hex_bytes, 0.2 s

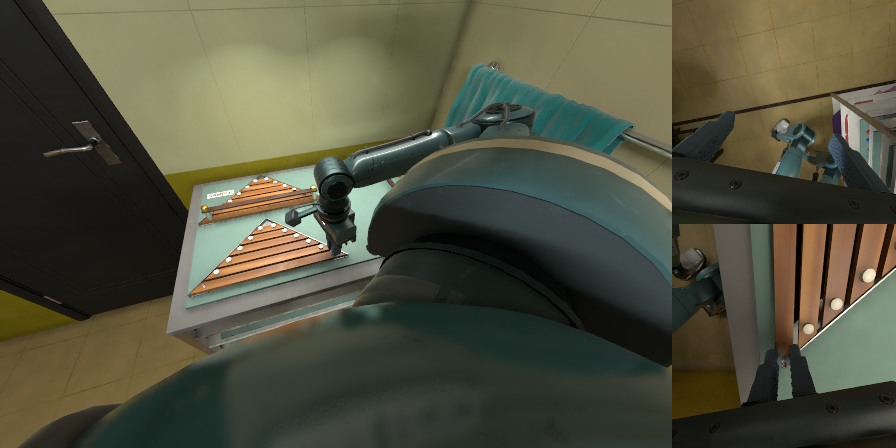R -5 453 326, 0 100 0, -50 0 86, 14. L -486 265 -246, -1 100 0, 13 0 99, 110. Base. Head -51 48. Camera 502, 0 75 67, 100 0 0

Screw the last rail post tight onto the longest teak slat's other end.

8008008008017FF886EDC800800800800800800000800800800800800
